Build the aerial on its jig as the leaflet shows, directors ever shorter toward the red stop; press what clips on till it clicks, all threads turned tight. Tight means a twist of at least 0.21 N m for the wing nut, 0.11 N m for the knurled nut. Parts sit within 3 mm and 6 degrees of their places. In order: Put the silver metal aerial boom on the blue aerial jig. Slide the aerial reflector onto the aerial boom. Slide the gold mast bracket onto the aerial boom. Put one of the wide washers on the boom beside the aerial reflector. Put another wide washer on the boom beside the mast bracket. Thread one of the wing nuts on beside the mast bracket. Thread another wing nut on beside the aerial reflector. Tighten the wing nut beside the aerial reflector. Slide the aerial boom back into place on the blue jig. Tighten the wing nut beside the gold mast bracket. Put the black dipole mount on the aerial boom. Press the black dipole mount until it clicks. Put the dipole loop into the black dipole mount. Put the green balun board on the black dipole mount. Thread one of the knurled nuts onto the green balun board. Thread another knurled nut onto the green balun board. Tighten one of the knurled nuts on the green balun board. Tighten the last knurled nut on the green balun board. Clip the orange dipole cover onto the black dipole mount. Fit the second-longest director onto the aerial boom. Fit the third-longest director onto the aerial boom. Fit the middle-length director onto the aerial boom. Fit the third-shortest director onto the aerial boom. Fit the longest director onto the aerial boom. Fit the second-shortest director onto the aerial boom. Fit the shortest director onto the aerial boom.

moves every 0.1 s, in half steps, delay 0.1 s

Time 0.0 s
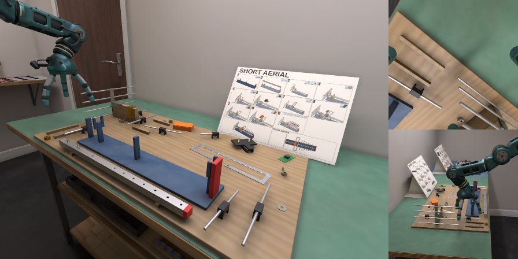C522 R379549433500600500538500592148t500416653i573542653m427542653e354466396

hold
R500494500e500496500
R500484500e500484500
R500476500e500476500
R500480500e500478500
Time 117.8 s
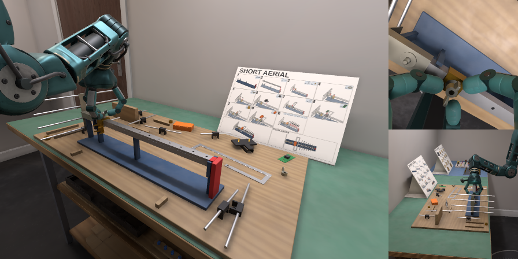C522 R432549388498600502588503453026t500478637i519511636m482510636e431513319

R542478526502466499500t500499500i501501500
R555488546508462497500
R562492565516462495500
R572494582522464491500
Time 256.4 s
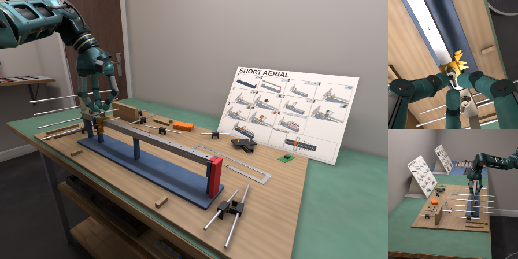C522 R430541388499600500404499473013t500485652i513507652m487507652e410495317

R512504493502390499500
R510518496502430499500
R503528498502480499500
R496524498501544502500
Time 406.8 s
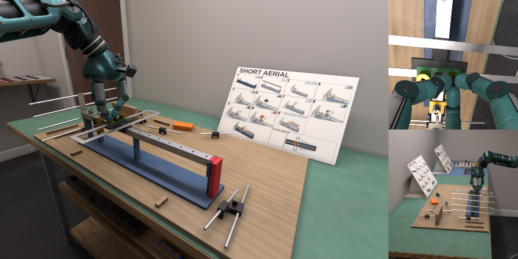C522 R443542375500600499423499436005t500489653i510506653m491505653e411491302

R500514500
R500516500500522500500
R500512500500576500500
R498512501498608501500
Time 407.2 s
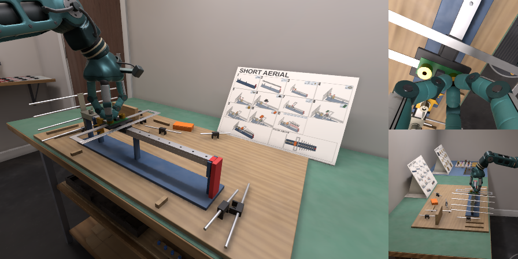C522 R443543375500600500432500426005t500489653i509505652m491505652e412493299

R498512501498622501500
R500510500498626501500
R500510500500628500500
R500510500499628498500m499501501
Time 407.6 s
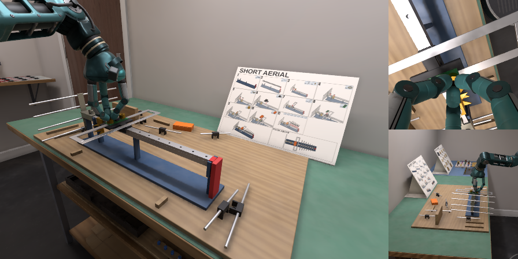C522 R443543375499600501401499513005t500489653i510506652m491505652e412486312

R498510501497628499500
R500506500496600500500
R502496499496554500500
R500492500497490499500
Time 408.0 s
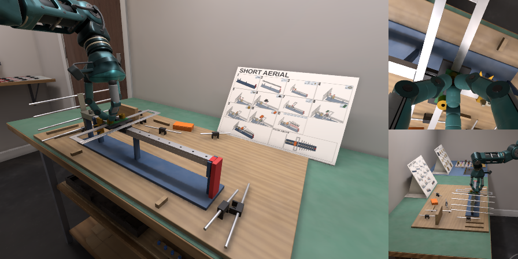C522 R443543375500600500430500572005t500489653i510505653m491505652e415476324

R500494500500430500500m498501501
R498496497500392500500m499500500
R500498496500378500500
R501500497500374500500m501500500
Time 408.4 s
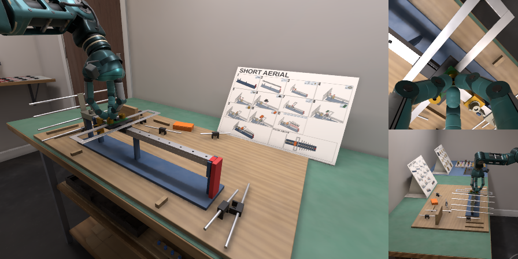C522 R443542375499600500403499525006t500489653i510506653m490506653e413482317

R502502499502376499500
R502500499502378499500
R501500497502380499500
R502504499502402499500
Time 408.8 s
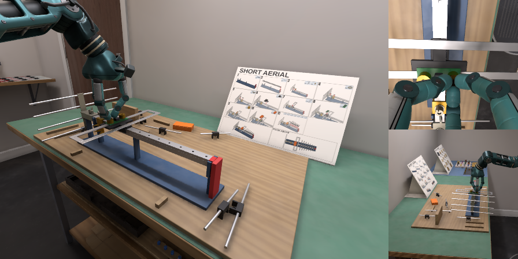C522 R443542375500600499426499433006t500489653i510506653m491505653e411492300

R502512499502448499500
R500516500501504502500
R500512500499560503500
R498512501498600501500
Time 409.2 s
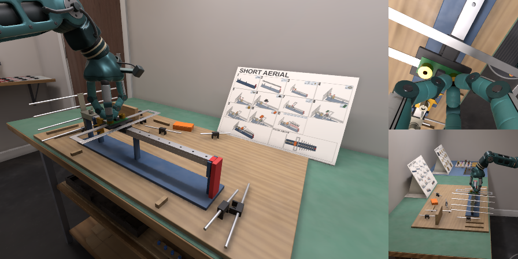C522 R443543375500600500430500429005t500489653i510506652m491505652e412492300

R498512501498620501500
R498512501498626501500
R498512501497628499500
R498510501497628499500
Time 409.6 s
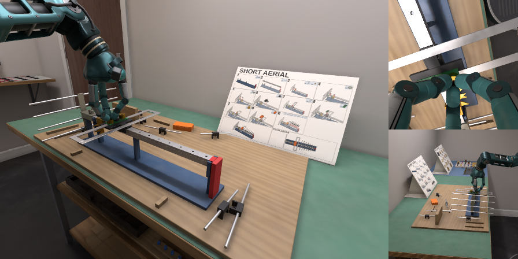C522 R443543375499600501400499507005t500489653i510506652m491505652e412486311

R498510501497628499500
R500508500497612499500m498501501
R502500499496568498500i499499500
R501494497497512499500
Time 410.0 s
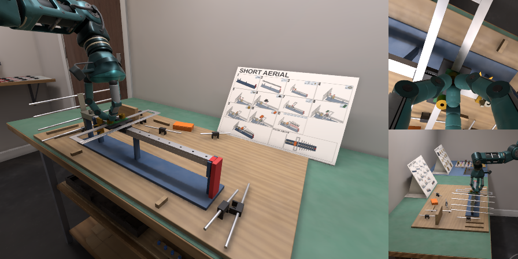C522 R443543375500600501428499569005t500489653i510506652m492505652e415478322

R500492500498446501500m497502501
R499496498500400500500m499500501
R500498496499380498500m501500500
R500498496499376498500i501500500
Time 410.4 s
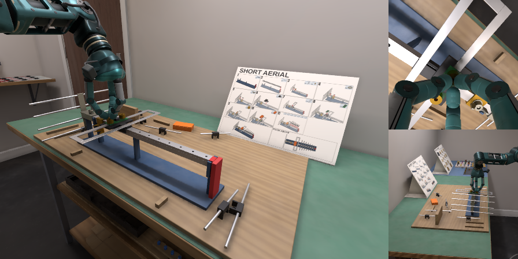C522 R443543375499600500402499521006t500489653i509505653m490506653e412484314

R501500497500376500500
R502502499500376500500
R502502499502378499500
R502500499503392501500
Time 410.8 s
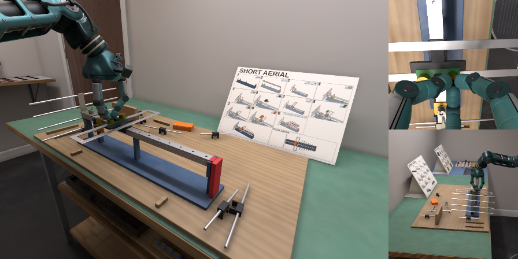C522 R443543375500600499422499437006t500489653i510506653m490505653e411492301

R502498499503434501500
hold
R500502500500496500500
R500502500
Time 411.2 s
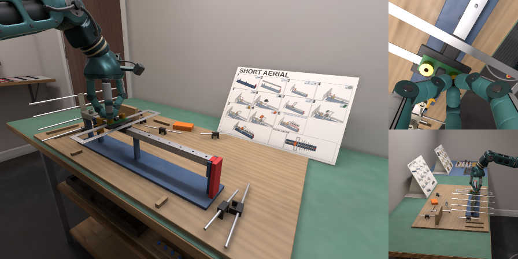C522 R443542375500600500444500417006t500489653i510506653m490505653e412493298

hold
R500502500
R500510500
R500516500500510500500
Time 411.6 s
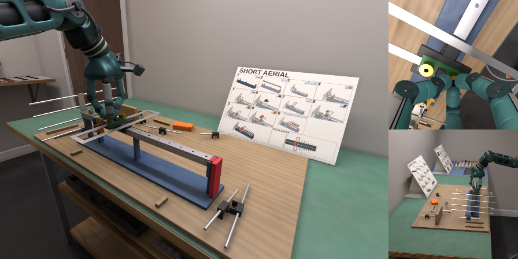C522 R443543375500600500444500417006t500489653i510506653m490505653e412493298

R499512498500550500500
R499512498498590501500
R498512501498614501500
R500512500498622501500
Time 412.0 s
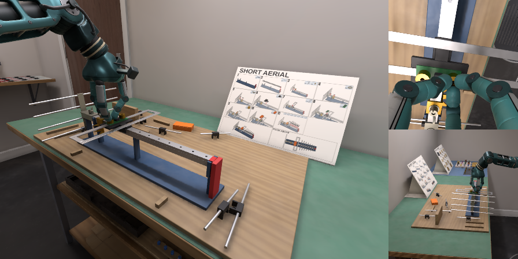C522 R443543375499600500410499457005t500489653i510506652m491505652e411491304

R500510500499626498500
R500510500497628499500
R501510502497628499500m499501501
R503510501497622499500
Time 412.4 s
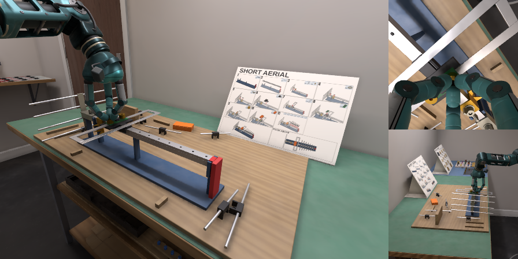C522 R443544375500600501406499533005t500489653i510506652m492505652e412484314

R502502499497582499500i499500500
R501494497497530499500m498501501
R499494498498462501500m498501501
R499496498498410501500
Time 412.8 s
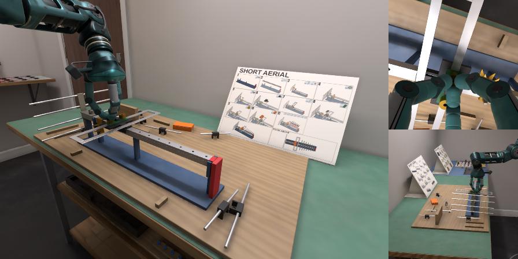C522 R443543375500600500428500570006t500489653i510506653m491505653e415476324

R498498497500382500500m501500500
R499498498500376500500
R501500497500376500500
R502500499500376500500
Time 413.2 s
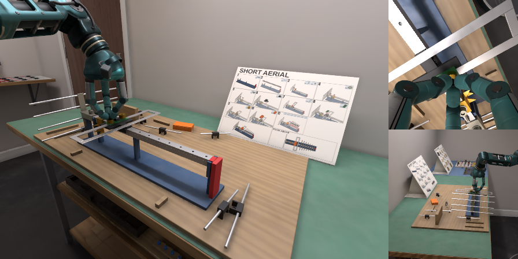C522 R443542375499600499401499483005t500489653i509505652m491505653e411488308

R502502499502376499500
R502500499503382501500
R502506499503420501500
R500514500
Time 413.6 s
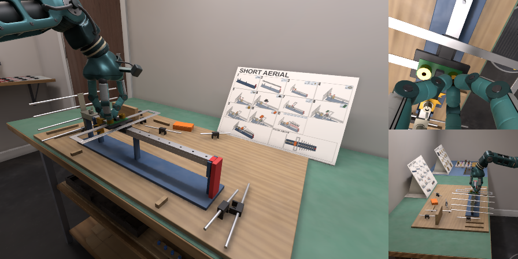C522 R443543375500600499441500419005t500489653i509505652m491505653e412493298

R500516500500528500500
R500514500498580501500
R501514502498612501500m498501501
R503512501500624500500
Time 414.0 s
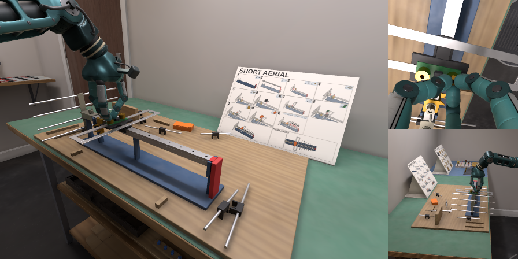C522 R442543375500600500419500442003t500490652i509505653m493504651e411492300

R502512499497628499500m497502502
R500512500497628499500t500497501m499501501
R500512500497628499500
R500510500497628499500
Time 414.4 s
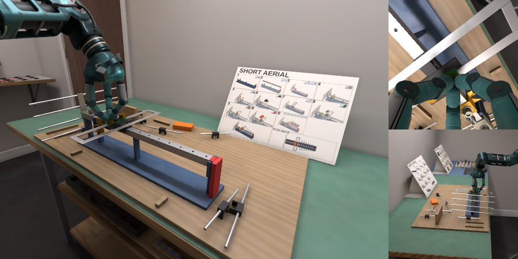C522 R443544375500600501403499526004t500491651i510505652m490506652e412485313

R500504500497598499500t500496502
R502496499497548499500
R502494499497484499500
R501494497500424500500t500497502
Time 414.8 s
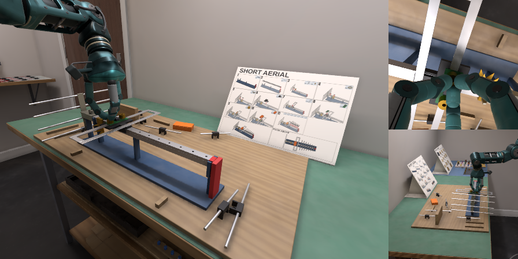C522 R443543375500600500426500567007t500488653i510506653m490506653e415477323

R500496496500388500500t500501500
R500498496499376498500
R501500497499376498500t500502499
R500500500500376500500
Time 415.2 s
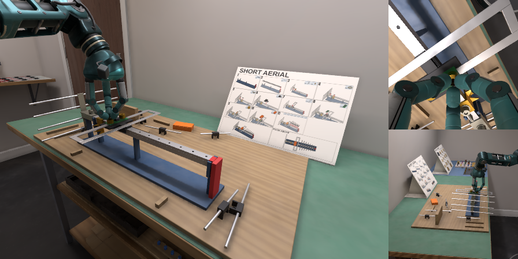C522 R443542375500600500400500500006t500488653i509505653m490506653e412485313

R502500499500378500500
R502500499501380502500
R502506499503406501500
R502512499503452501500
